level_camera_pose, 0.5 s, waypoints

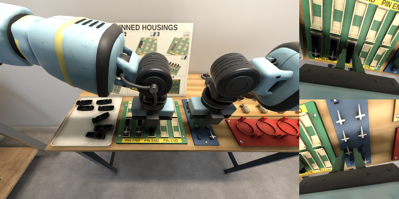R 172 334 184, 0 100 0, 100 0 0, 25. L 7 331 179, -1 100 0, 100 1 -1, 18. Base. Head 0 48. Camera 356, 0 74 67, 100 0 0
R543584296500600500600500500025 L502583295499600500600501499018 B500500500 E500500

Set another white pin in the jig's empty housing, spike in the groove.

R543583296500600500600500500016 L502583295499600500600501499033
